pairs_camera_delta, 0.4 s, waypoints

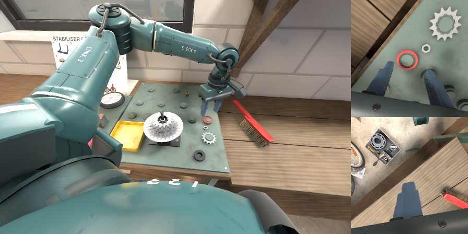R 405 104 174, 0 71 71, -84 -39 39, 0. L 141 -25 483, -1 71 71, -92 27 -29, 54. Base. Head 33 45. Camera 391, 0 -71 -71

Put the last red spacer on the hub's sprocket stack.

R: position x=+0 y=+0 z=+0 | L: position x=+4 y=+28 z=+32 rotation rx=+0.2 ry=+0.2 rz=-0.2 | base forward=+0 left=+0 turn_left=+0.0 | head pan=-0.2 tilt=+0.0
